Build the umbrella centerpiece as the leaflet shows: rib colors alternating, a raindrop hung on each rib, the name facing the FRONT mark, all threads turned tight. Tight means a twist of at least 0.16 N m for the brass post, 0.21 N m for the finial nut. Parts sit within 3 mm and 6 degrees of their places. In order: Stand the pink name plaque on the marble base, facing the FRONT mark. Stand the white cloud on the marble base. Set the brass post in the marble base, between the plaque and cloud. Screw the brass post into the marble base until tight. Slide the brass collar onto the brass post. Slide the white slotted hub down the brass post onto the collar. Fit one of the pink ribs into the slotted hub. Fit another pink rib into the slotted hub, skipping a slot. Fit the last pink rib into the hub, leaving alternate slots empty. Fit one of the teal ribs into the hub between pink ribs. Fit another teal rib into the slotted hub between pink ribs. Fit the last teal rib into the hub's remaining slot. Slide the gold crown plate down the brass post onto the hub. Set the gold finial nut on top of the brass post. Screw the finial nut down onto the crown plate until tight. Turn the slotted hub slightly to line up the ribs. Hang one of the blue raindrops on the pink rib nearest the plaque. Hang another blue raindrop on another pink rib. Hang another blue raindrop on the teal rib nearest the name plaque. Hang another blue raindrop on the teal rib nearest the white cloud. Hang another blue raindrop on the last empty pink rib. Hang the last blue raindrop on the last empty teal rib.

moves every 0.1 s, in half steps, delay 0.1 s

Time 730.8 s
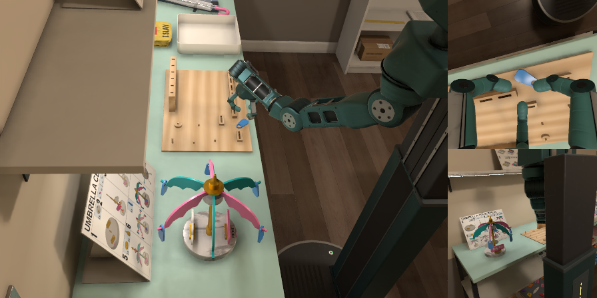C547 R539780566500600500434500425040t500472637i525514637m475514637e572725505

R498536498502486502500
R498534498502486502500t500499500
R500532500500492500500
R500532500
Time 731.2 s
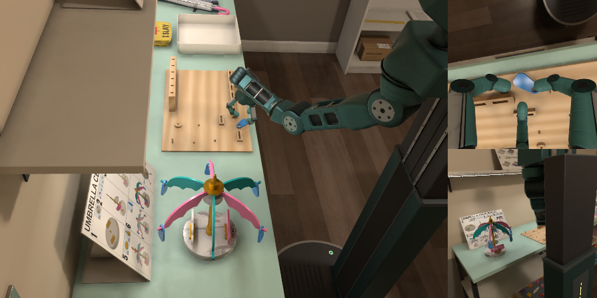C547 R538787566499600501441500419042t500471636i526515637m474515637e574727504

R500530502
R500528500
R500520500
R500514500
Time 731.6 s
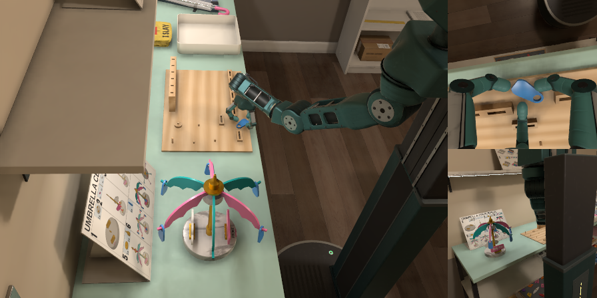C547 R539793566500600500441500419043t500470636i526515637m474515637e573727504

hold
hold
Rt500503500i498499500m503499500
Rt500506500i496498500m504497500
hold
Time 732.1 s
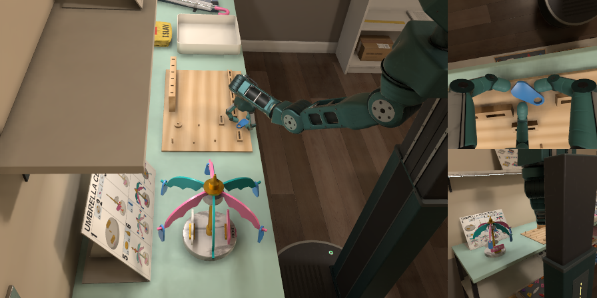C547 R538794566499600500441500419042t500471636i525515636m475515637e573727504

Ri496498500m504497500
Rt500503500i496498500m504498500
Ri496498500m504498500
Rt500499500i501500500m500500499
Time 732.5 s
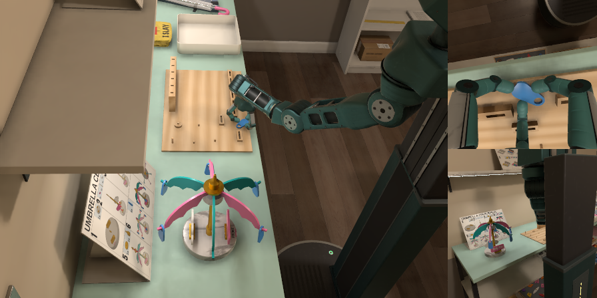C547 R539794566499600500441500419031t500476636i521512636m479512637e573727504

Rt500499499i497498498m503498498
Rt500501498i495497497m505497497
hold
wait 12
R500494500
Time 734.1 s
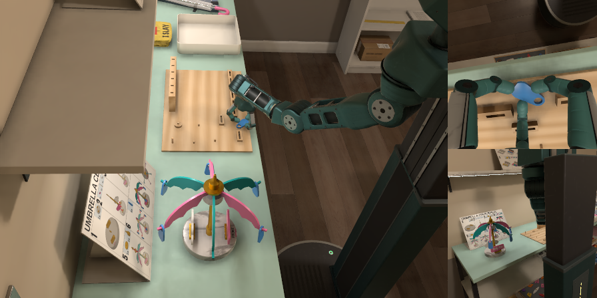C547 R539794566499600500441500419031t500477635i521512636m479512636e573727504

R500488498
R500482500
R500478500
R500472500
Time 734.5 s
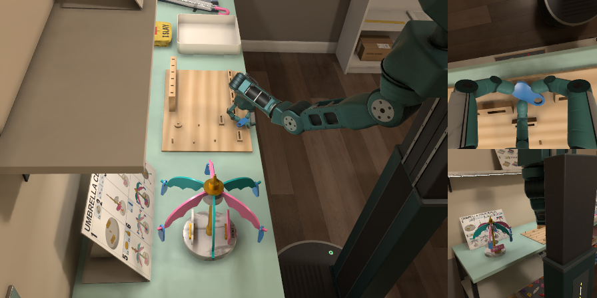C547 R539791566499600500442500419031t500477635i521512636m479512637e573727504

R500466500
R500464500
R500466500
R500480500
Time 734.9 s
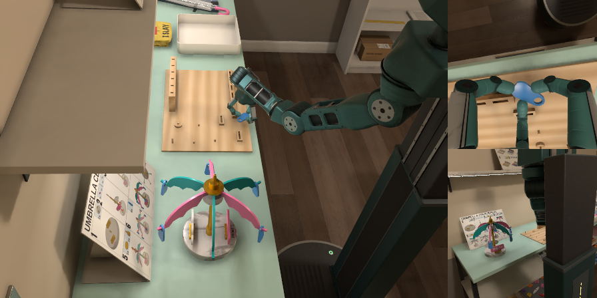C547 R539785566499600500441500419031t500477635i521512636m479512637e574728503

R500492500
hold
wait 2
R500492500e500492500
R500480500e500480500
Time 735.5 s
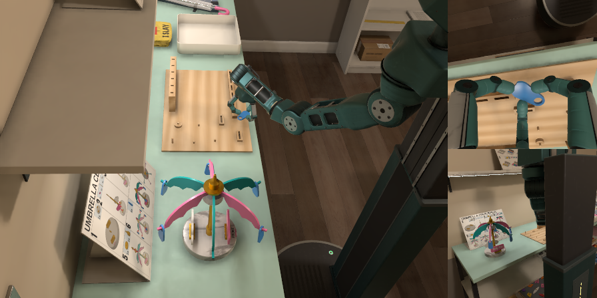C547 R539783566499600500441500419031t500477635i521512636m479512637e574727504

R500466500e500466500
R500454498e500460500
R500446498e500458500
R500452500e500458500
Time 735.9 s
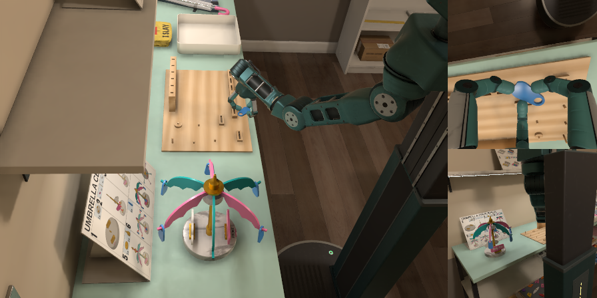C547 R539776566499600500441500419031t500477635i521512636m479512637e574722504

R500456500e500458500
R500458500e500458500
R500460500e500458500
R500460500e500458500
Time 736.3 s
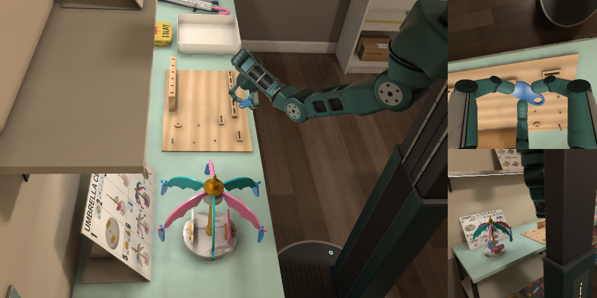C547 R538767566499600500441500419031t500477635i521512636m479512637e574713504

R500458500e500458500
R500458500e500458500
R500458500e502458500
R500460500e502458500
